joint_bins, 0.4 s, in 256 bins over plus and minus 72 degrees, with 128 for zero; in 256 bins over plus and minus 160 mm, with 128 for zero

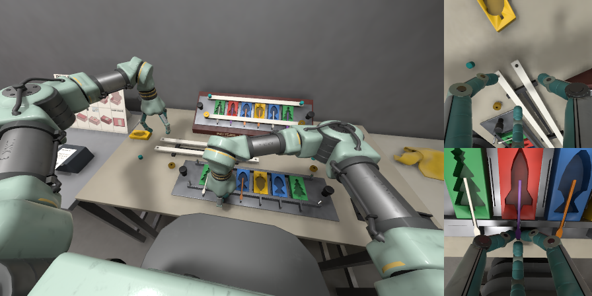R joints 83 5 -94 115 -133 108 15, 340 55 33, 0 0 -100, -48 -88 0, 11, tips 0 -13 146, 11 7 146, -12 7 146. L joints 98 45 -101 69 -116 105 -10, 588 377 110, 0 0 -100, 100 1 0, 76, tips 0 46 147, 40 -23 146, -39 -23 147. Torso joints 355. Base. Camera 106 15 540, 68 11 -73, 16 -99 0

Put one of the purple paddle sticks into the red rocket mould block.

128 128 128 128 128 128 128 15 128 128 128 128 128 128 127 129 128 126 128 129 129 128 126 130 126 128 125 128 126 130 128 132 130 128 128 128 128 128
